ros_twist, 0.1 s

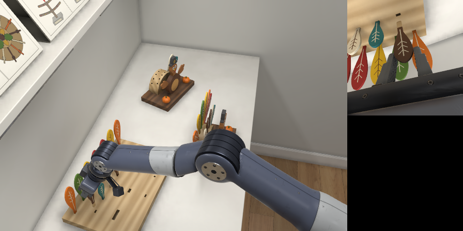R 798 -122 150, 44 -7 -90, 15 99 0, 33. Base. Camera 380 481 1096, 16 -72 -68, -98 -22 0

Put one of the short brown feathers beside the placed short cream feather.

twist: {linear: {x: -0.015, y: -0.046, z: 0.212}, angular: {x: 0.12, y: -0.02, z: -0.07}}
gripper: {position: 0.022}
cmd_vel: {linear: {x: 0.000, y: 0.000}, angular: {z: 0.00}}
